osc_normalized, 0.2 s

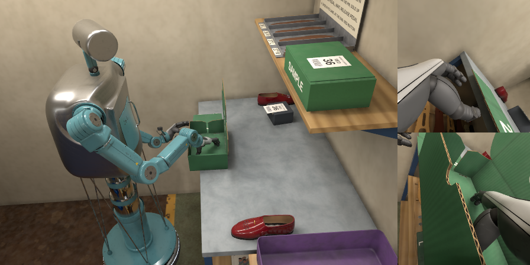R 446 83 847, 2 2 -100, 72 70 2, 96, tips 15 -37 105, 21 129 107, 4 130 108. L 352 368 826, 100 -1 9, -2 -99 13, 64, tips 15 -7 124, 21 -86 125, 4 -86 125. Base. Camera 485 -1147 1901, -4 80 -60, 100 -1 -8

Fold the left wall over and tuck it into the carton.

[0.000, 0.000, 0.000, 0.000, 0.000, 0.000, -1.00, 0.000, 0.000, 0.000, 0.000, 0.000, 0.000, 0.000, 0.000, 0.000, 0.120, -0.001, 0.009, 0.000, 0.000, 0.000, -0.34, 0.000, 0.000, 0.000, 0.000, 0.000, 0.000, 0.000, 0.000, 0.000, 0.000, 0.000, 0.000]
